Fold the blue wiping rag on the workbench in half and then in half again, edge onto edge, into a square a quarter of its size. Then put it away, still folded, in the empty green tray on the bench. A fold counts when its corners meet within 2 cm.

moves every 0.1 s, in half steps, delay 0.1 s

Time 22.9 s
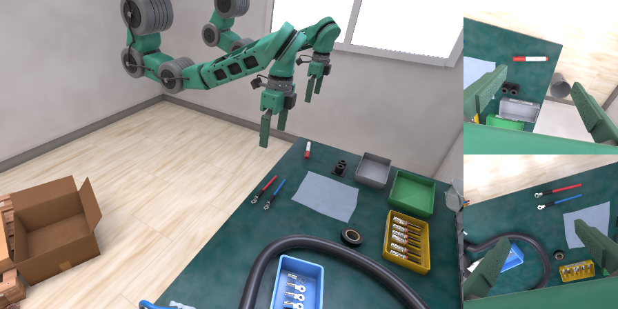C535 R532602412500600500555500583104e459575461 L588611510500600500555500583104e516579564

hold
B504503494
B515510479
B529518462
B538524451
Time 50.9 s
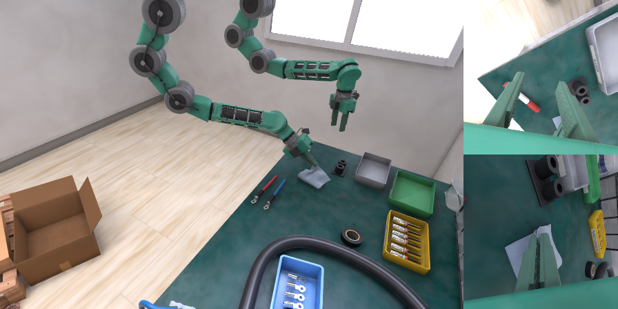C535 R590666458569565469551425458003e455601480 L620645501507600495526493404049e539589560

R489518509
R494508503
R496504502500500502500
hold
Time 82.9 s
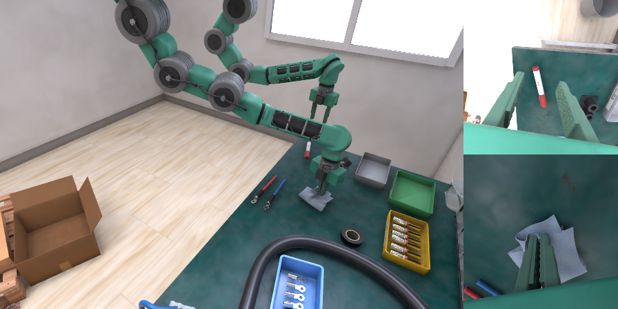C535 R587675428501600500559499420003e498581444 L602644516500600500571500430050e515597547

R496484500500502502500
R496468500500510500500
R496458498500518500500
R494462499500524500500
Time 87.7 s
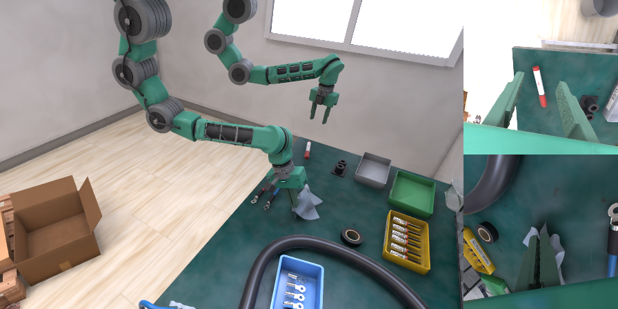C535 R554665401538589475425546547003e442606453 L602644516500600500571500430050e515597547

R456532517490504481500
R465524512492502485500
R473520507493500489500
R486510504
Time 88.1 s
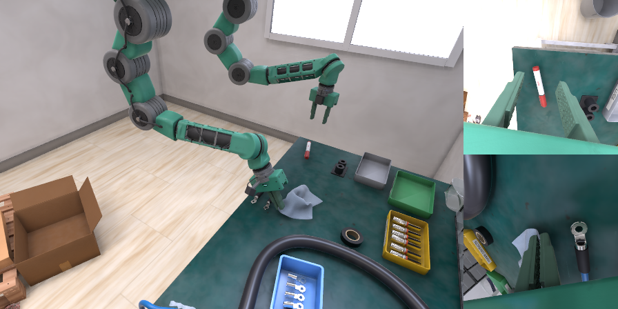C535 R547670403547583469431556546003e430606458 L602644516500600500571500430050e515597547

hold
R500500500
hold
hold
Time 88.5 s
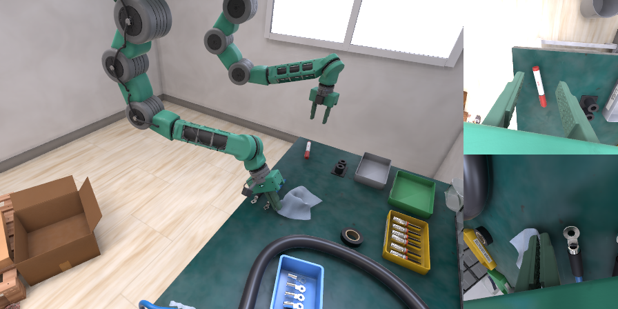C535 R546671404548582468432557545003e428606458 L602643516500600500571500430050e515597547

R504494498500500500521 L493500475500502500492
R506490495 L486500447500504500500
R503490492 L477502416500506500500
R497494488 L473502400500506500500
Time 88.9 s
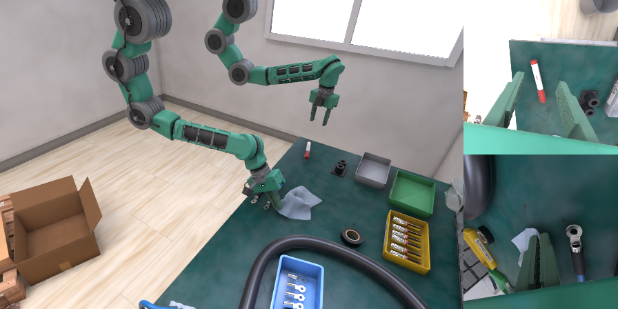C535 R546670403548582468432557545004e429606458 L599644504500600501569500428049e515598546

R488496481 L470504393500508500500
R483494474 L470504391498508500500
R478486468 L470508391498508500500
R478476468502500502521 L472508390498506500500
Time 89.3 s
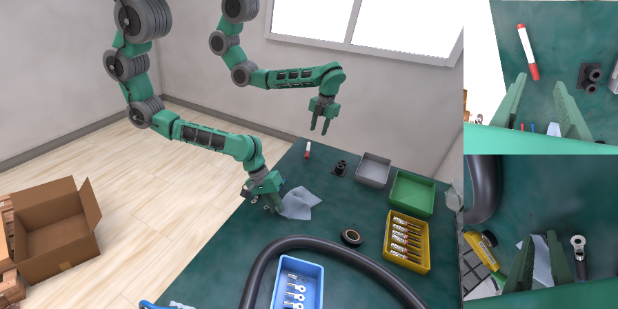C535 R543668398548582468432557545024e429606459 L594645485500600501566500425042e520599541

R483464474507500511500 L472510390498506500500
R492454481515500523500 L472510390498508500500
R506450485519500528500 L472512392498508500500
R516452484522500532500 L472516390500508500500
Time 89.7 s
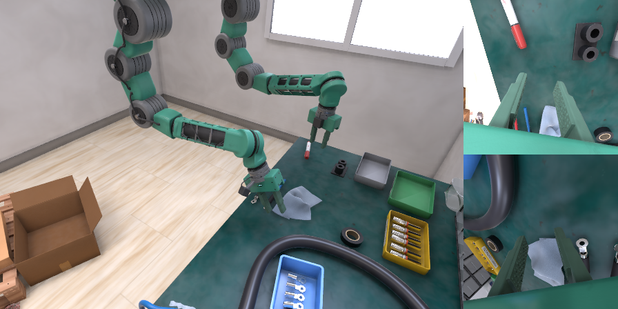C535 R541660394538589475426545549042e435605457 L588647464500600500562500422042e525598533

R526460483520500532500 L472520392500508500500
R534466482519500530500 L472522392498508500500
R533476486517500526500 L472528394498508500500
R525484491514500519500 L473534396498508500500
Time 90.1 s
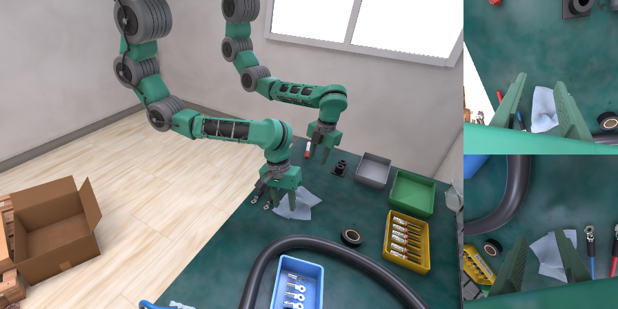C535 R547653391519597487419523554042e454601446 L582651442500600501558501418042e529596520

R512492497507500511500 L473544400498506500500
R504498500 L474554412498506500500
L481556438498506500500
L490550463
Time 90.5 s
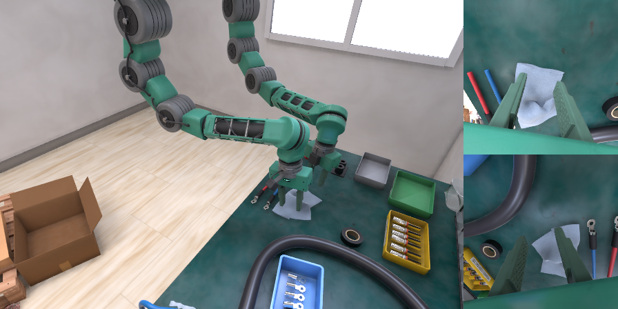C535 R549652390514598490418517554042e458600443 L577661425500600501554501416042e532593508

L498532486
L502514498
hold
hold
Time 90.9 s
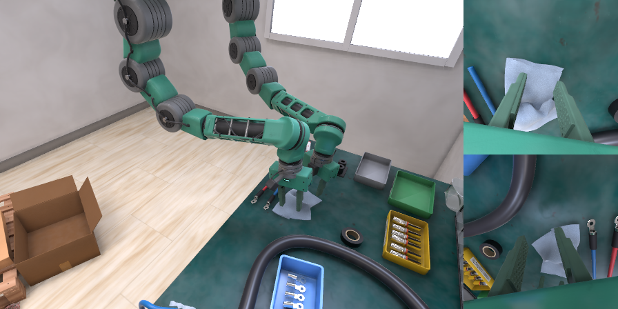C535 R549652390514598490418517554042e458600443 L577665423500600500554500416042e533593506

hold
L500520498500502500500
L500538498
L498542500
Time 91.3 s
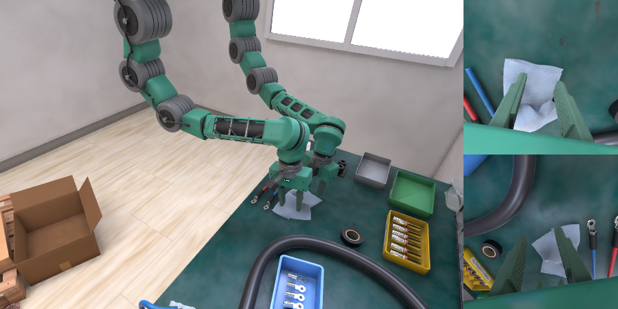C535 R549652390514598490418517554042e458600443 L577669423500600500553501415042e533593506

L500530500
L500522500
L500518500500500500491
L500510500
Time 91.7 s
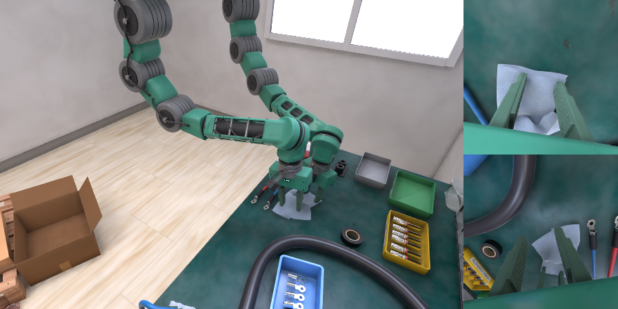C535 R549652390515598490418517554042e458600443 L577673423500600500553500415042e533593505

L498510502500500500490
L498512502
hold
L498514502500500500490
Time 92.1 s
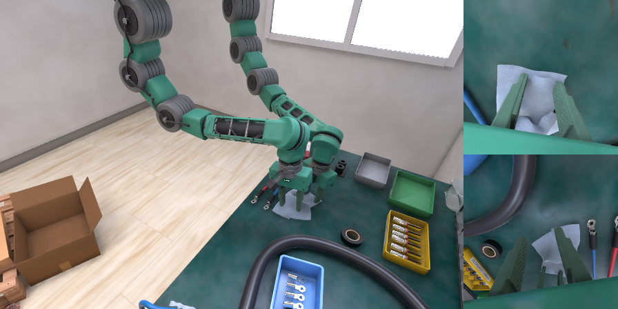C535 R549652390515598490418517554042e458600443 L577674422500600500553500415033e533593505

L498512504500500500490
L496512504500500500490
L496514504502500500490
L496512504502500500490
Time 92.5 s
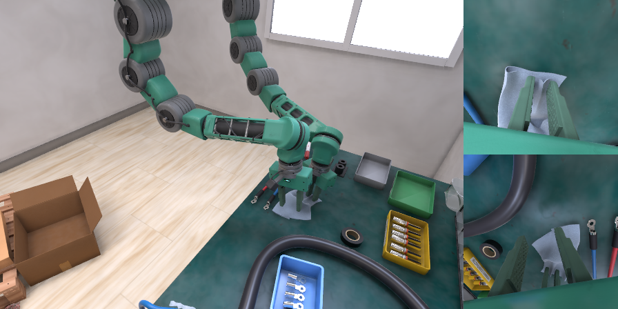C535 R549652390515598490418517554042e458600443 L577674422500600500553500415016e533593505

L498512504500500500492
L496510504500500502495
hold
L498508504
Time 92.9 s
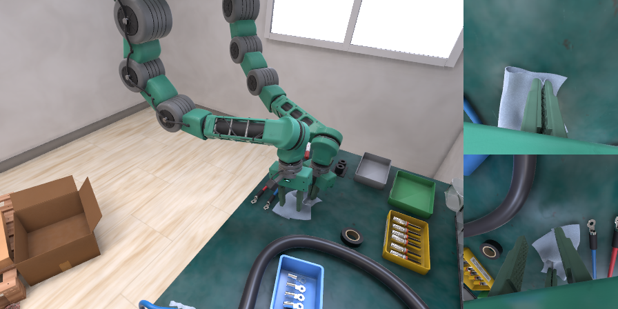C535 R549652390515598490418517554042e458600443 L577675422500600500553500415003e534593505

hold
hold
R509502509500494502500 L498498504
R518504518503486506500 L499488506500498500500
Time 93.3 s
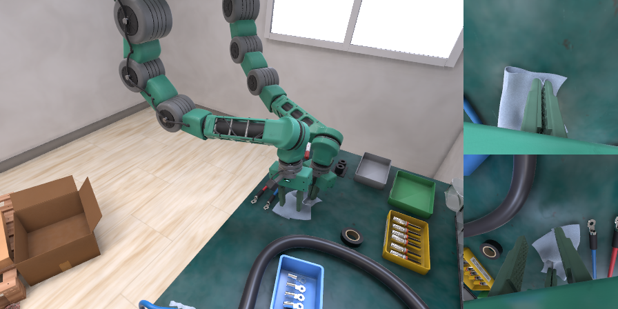C535 R549653390514599491417517553042e459600443 L577675422500600500553500415003e534593505

R529508527505478510500 L507476513500486500500
R535510528505474510500e539478488 L521466522500474500500e499504510
R537518530505472511500e523484493 L532466531500464500500e504500522
R535526528503472512500 L539472540500460500500
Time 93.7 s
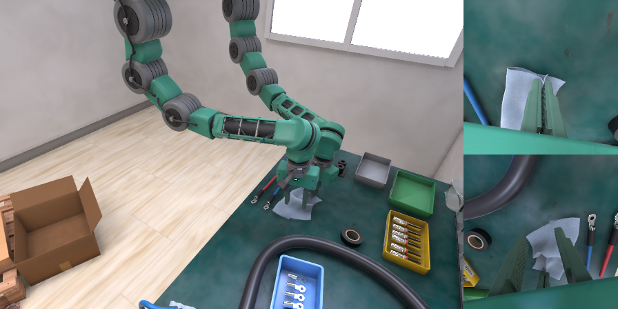C535 R556655396509600496409510539042e465597441 L580669426500600500565500424003e533594508

R529536527503472512500 L539484546502460500500
R527538523505472511500 L539490542502464500500
R518532516505478508500 L532494531500474500500
R511526509503484506500 L523498524500484500500
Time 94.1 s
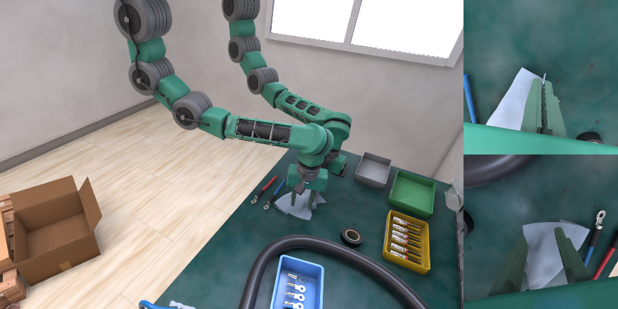C535 R561662400501600500402501522042e474595439 L587667434500600500581500442003e535595513

R505514506500492504500 L511500513500492500500
R500506502500496502500
hold
hold
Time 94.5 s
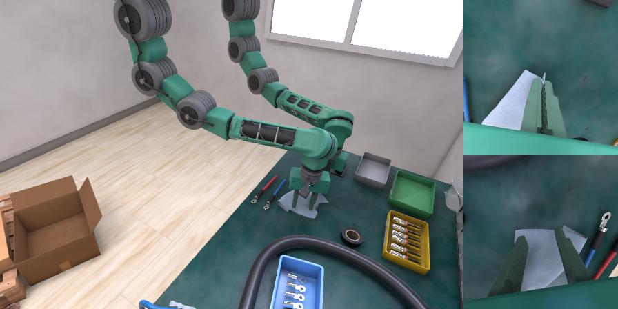C535 R561664401500600500402500518042e475594439 L589667436500600500584500445003e535596513

hold
hold
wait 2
R513516507500516500500
R526530513500532500500
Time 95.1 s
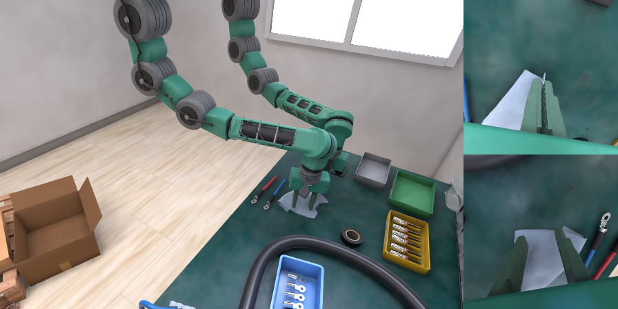C535 R561664401500600500402500519042e475594439 L589667436500600500583500445003e535596513

R530538517500540500500
R521532512500538500500
R509528505500524500500
R502522502500510498500
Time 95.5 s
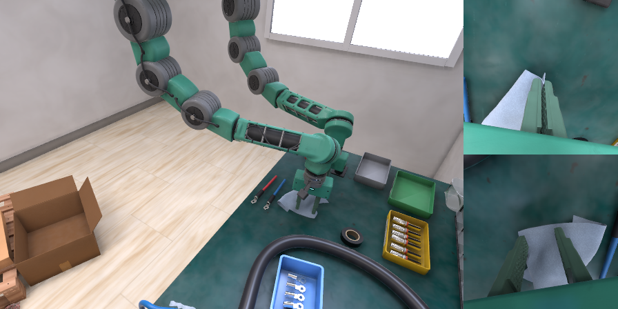C535 R566671404499600500410499543042e480594438 L589667436500600500583500445003e535596513

R500518500
R500516500500500500492
R500510500
R500510500500500500490
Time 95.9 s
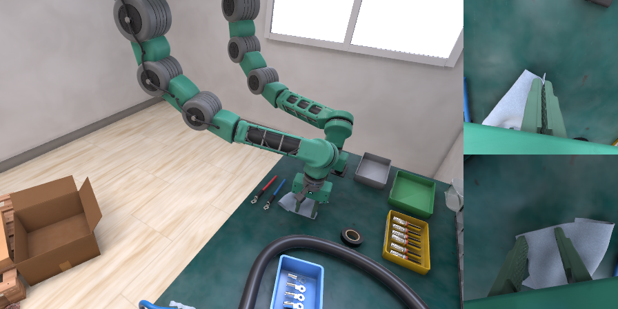C535 R567673404500600500411500545042e480594438 L589667436500600500583500445003e535596513

hold
R498512500500500500490
R498510500500500500490
R496510500500500500490
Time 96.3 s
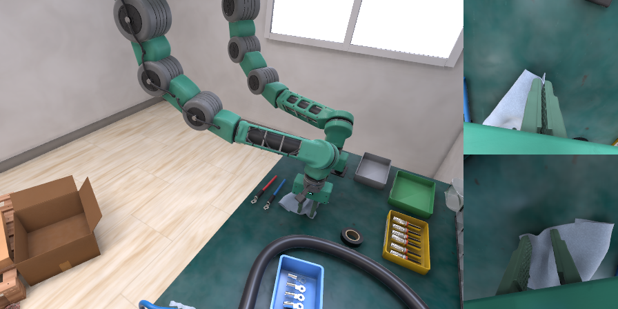C535 R567674404500600500411500545028e480594438 L589667436500600500583500445003e535596513

R496510502500500500490
R496510502500500500490
R496510502500500502492
R496510500500500502495
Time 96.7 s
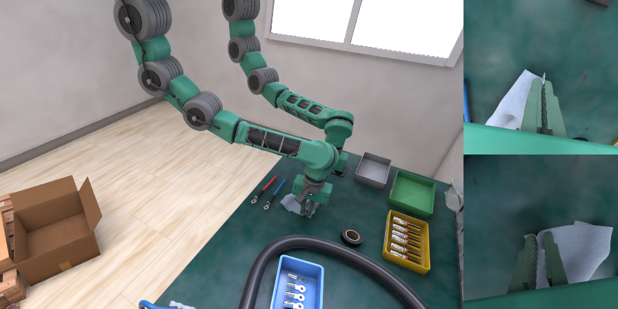C535 R567675404501600500411500545007e480595438 L589667436500600500583500445003e535596513

hold
hold
hold
hold
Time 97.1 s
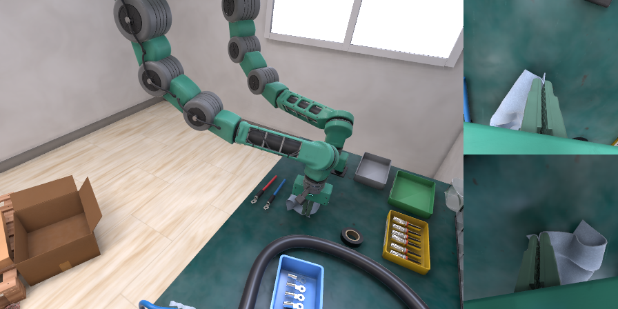C535 R567675404500600500411500545003e480594438 L589667436500600500583500445003e535596513

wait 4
R494486503 L500482504
R494464505500502500500 L501464508
R497434506500504500500 L502442514
R497420508500506500500 L500434520
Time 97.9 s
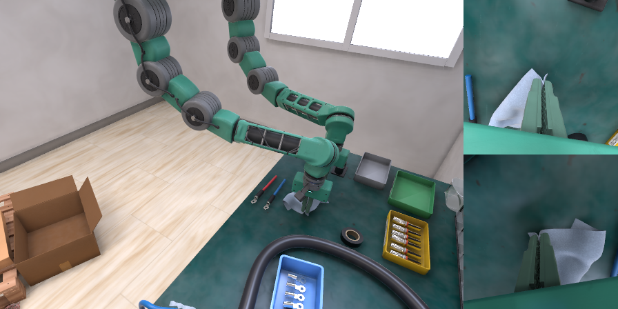C535 R566669404500600500411500546003e479595439 L589661437500600500583500445003e534595515

R495414513500506500500 L499428524
R492416517500506502500 L493432529
R486416522500506502500 L488434536
R485418526500506502500 L484436540
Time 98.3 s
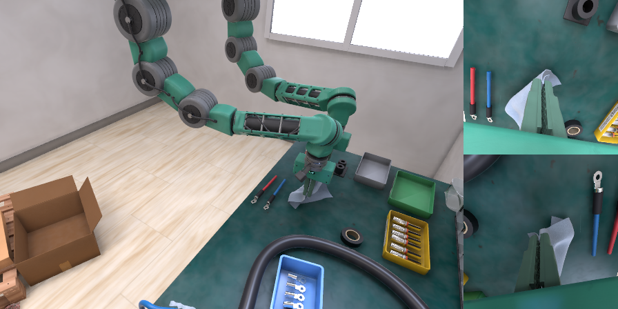C535 R565652408501600500413500550003e476593440 L588647442500600499583499445003e532595519

R477424533500506502500 L481440544
R472428539500506502500 L477446549
R465438546 L470456554
R459448551498506502500 L464466556
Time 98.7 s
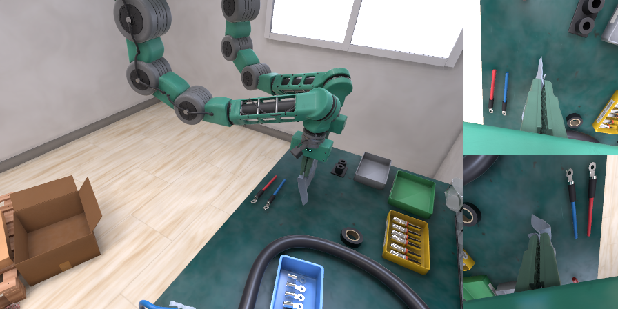C535 R560637416501600501415500553003e471592444 L583635451500600499583499445003e528595526

R459468545 L465480548
R465484534500504502500 L474490535
R480494516 L486498520
R490498505
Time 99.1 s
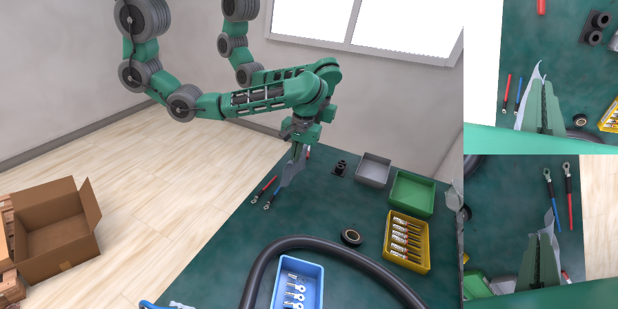C535 R554633423500600501417500555003e465592447 L577632458500600499583500445003e523596532

hold
hold
L502502502
hold
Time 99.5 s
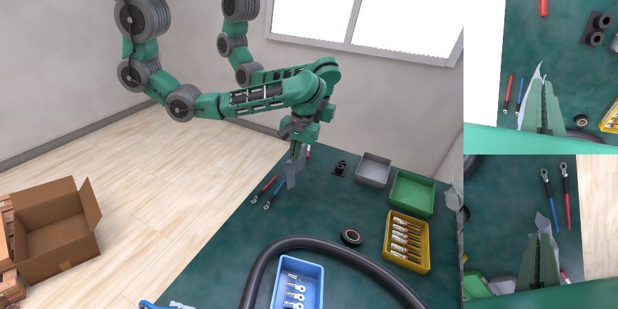C535 R554633423500600501417500555003e465592447 L577632459500600499583500445003e523596532

hold
hold
R500514500 L500516502
R502530502 L498532500
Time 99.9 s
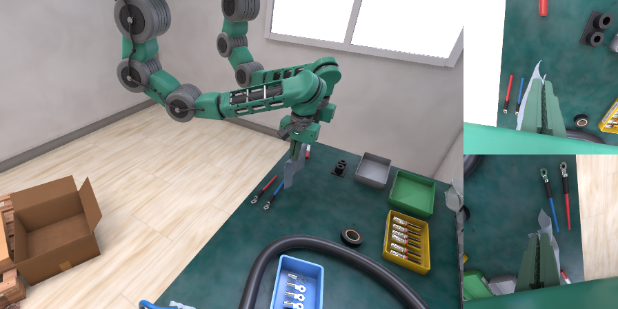C535 R554633423500600501417500555003e465593447 L577633458500600499583500445003e523596532

R510550495 L507550493e502508498
R525560485e513504495 L524562483
R543570471498500498500e529498489 L545572471500500498500
R558574461498500496500e521494492 L560576461498500496500e531510468
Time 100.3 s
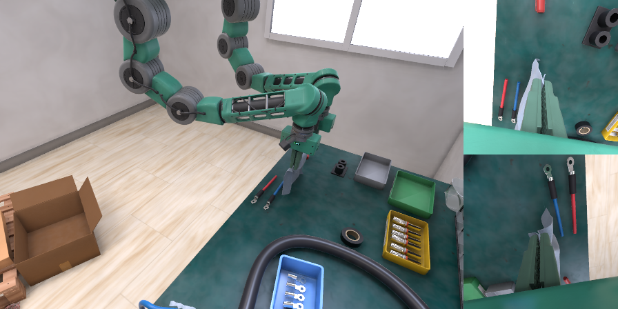C535 R558644421500600500417500555003e468594446 L581644456500600500583500445003e525598530

R569582454497500494500 L569582454497500494500
R577578449497500494500 L575580450495500494500
R579576447495500494500 L577578449495500494500
R575570452495500494500 L575572452495500494500
